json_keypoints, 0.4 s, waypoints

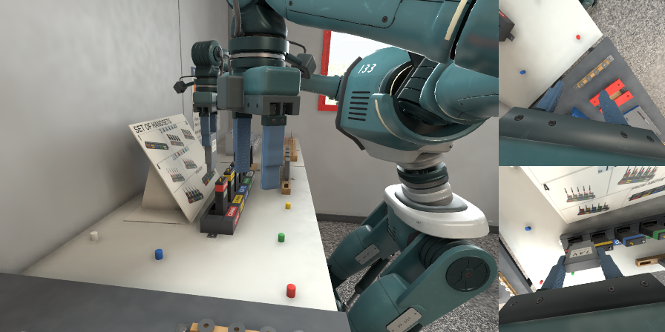R 491 36 228, -1 -1 -100, 1 -100 0, 55. L 327 395 252, 0 1 -100, -56 83 0, 67. Base. Camera 288 727 346, 13 -96 -26, -99 -14 2
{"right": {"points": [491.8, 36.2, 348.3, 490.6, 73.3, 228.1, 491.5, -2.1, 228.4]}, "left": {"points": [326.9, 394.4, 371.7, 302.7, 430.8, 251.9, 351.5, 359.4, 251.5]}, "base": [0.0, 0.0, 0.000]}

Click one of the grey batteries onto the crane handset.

{"right": {"points": [484.0, 65.2, 283.9, 484.3, 97.5, 163.8, 485.0, 32.0, 164.1]}, "left": {"points": [326.3, 394.5, 372.2, 302.3, 431.1, 252.4, 350.7, 359.4, 252.0]}, "base": [0.2, 0.1, 0.000]}
